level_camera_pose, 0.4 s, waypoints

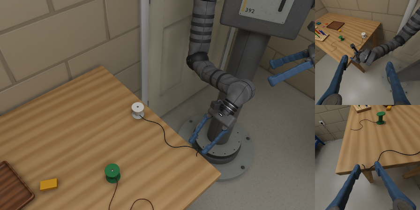R 187 891 570, -57 64 -51, -67 0 74, 46. L 406 625 689, -75 66 10, 36 27 89, 124. Camera 915, 3 76 65, 100 -4 0
R547723392443564449433500574046 L602656422425566510536527589124

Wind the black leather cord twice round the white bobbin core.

R547726392443564449433500574046
